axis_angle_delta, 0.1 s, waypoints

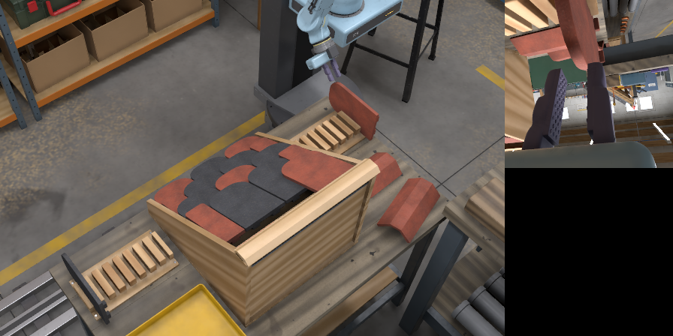R 326 -299 142, 71 -2 -71, 4 100 1, 20. Base. Camera 1302 -1536 1723, -44 39 -81, 65 76 2

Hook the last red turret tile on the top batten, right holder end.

position: 1.2 0.0 -1.3; rotation: -0.73 -0.68 0.02 0.5
base: 0.0 0.0 0.0
